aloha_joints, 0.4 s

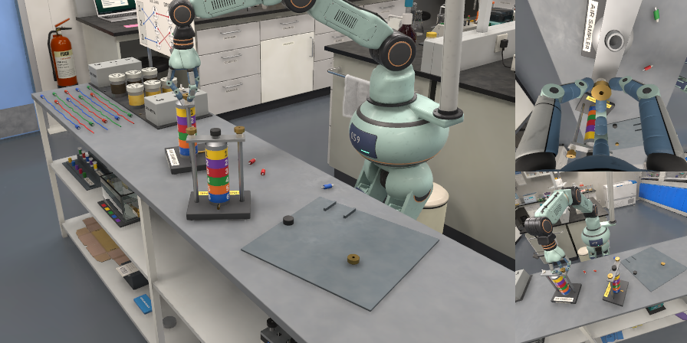R joints 15 48 49 1 77 -167, 637 -166 257, 1 -1 -100, -89 46 -1, 26, tips 0 -21 147, 18 11 147, -18 10 147. Torso joints 306. Base. Camera 1161 1389 783, -40 -81 -44, -89 45 -2
[0.256, 0.842, 0.850, 0.022, 1.345, -2.921, 0.18, 0.000, -0.021, 0.147, 0.018, 0.011, 0.147, -0.018, 0.010, 0.147, 0.306, 0.000, 0.000, 0.000]

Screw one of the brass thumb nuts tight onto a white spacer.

[0.255, 0.841, 0.852, 0.021, 1.347, -2.712, 0.06, 0.000, -0.008, 0.141, 0.004, 0.002, 0.139, -0.004, 0.002, 0.139, 0.306, 0.000, 0.000, 0.000]
